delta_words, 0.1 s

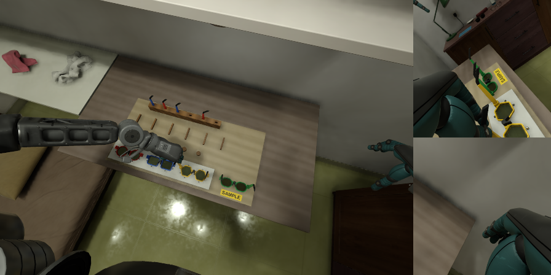R 477 480 99, 0 100 0, 30 0 96, 96, tips 15 -12 123, 21 106 124, 4 106 125, -13 107 122. L -121 676 162, 11 99 -2, -96 11 27, 0, tips 15 -40 124, 16 -56 125, 6 -44 65, -11 -42 57. Base. Head 17 69. Camera 822, 0 93 36, 100 0 0

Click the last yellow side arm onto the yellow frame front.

Rt500500500 L left 1 down 4 near 1t501492498i501507497m500500500r500500500
